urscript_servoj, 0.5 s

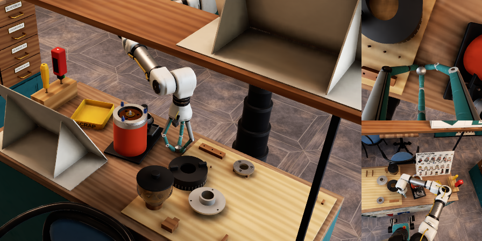R joints 74 42 -91 105 -105 82 -17, 443 -112 854, 0 0 -100, -15 -99 0, 19, tips 0 -17 198, 13 8 198, -13 7 198. Torso joints 407. Base. Camera 1653 625 1991, -70 -42 -58, -55 83 6
servoj([1.2902, 0.7416, -1.5829, 1.8315, -1.8388, 1.4261, -0.3049])
rq_move(228)
set_thumb([0.000, -0.017, 0.198])
set_index([0.013, 0.008, 0.198])
set_middle([-0.013, 0.007, 0.198])
set_torso([0.407])
set_base([0.000, 0.000, 0.0000])

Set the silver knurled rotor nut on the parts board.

servoj([1.2894, 0.7418, -1.5832, 1.8304, -1.8389, 1.4252, -0.3059])
rq_move(180)
set_thumb([0.000, -0.035, 0.199])
set_index([0.030, 0.017, 0.199])
set_middle([-0.029, 0.017, 0.199])
